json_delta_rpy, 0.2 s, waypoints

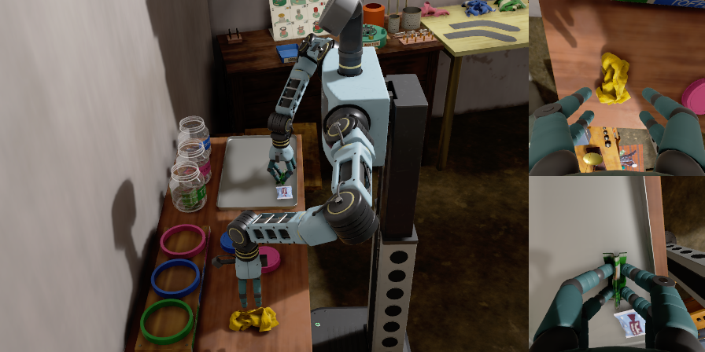R 256 -270 19, 0 0 -100, -96 27 0, 7, tips 19 -11 131, 19 12 131, -19 12 131, -19 -13 131. L 334 383 115, 0 0 -100, 6 -100 0, 66, tips 19 41 131, 19 -41 131, -19 -41 131, -19 41 131. Base. Camera 204 1458 1272, 6 -81 -59, -100 -3 -6

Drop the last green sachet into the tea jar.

{"right": {"position": {"x": -0.7, "y": -0.9, "z": 5.8}, "rotation": {"roll": 0.0, "pitch": 0.1, "yaw": 0.0}, "grip": 0.00, "thumb": {"thumb_x": 0.0, "thumb_y": 8.4, "thumb_z": -3.3}, "index": {"index_x": 0.0, "index_y": -13.4, "index_z": -5.2}, "middle": {"middle_x": 0.0, "middle_y": -12.6, "middle_z": -5.2}, "ring": {"ring_x": 0.0, "ring_y": 12.0, "ring_z": -5.0}}, "left": {"position": {"x": 0.4, "y": 0.1, "z": 0.0}, "grip": 0.60, "thumb": {"thumb_x": 0.0, "thumb_y": 0.0, "thumb_z": 0.1}, "index": {"index_x": 0.0, "index_y": -0.2, "index_z": 0.0}, "middle": {"middle_x": 0.0, "middle_y": -0.6, "middle_z": 0.1}, "ring": {"ring_x": 0.0, "ring_y": 0.1, "ring_z": -0.1}}, "base": {"forward": -0.1, "left": -0.1, "turn_left": 0.0}}
